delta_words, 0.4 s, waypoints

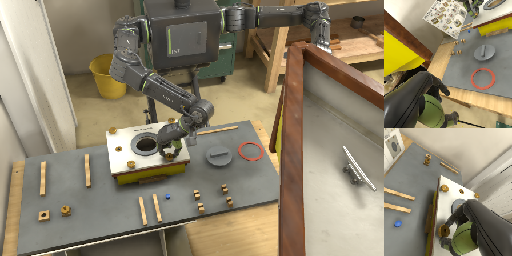R -70 961 847, 0 100 1, -99 0 11, 9, tips 14 29 124, 15 61 125, 6 45 63, -10 43 56, -22 42 51. L 370 904 999, 0 100 -1, 54 1 84, 22, tips 15 -21 124, 15 -73 125, 7 -43 74, -10 -40 66, -21 -39 60. Base. Camera 1095, 1 70 71, 100 -1 0

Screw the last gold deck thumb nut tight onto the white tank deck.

R right 1 down 1 near 2 cw 20 close 9t505514496i502488496m500500500r500500500l501500500 L left 1 tipaway 0 open 1t500501500i500500500m500500500r500500499l500500500 B499500500
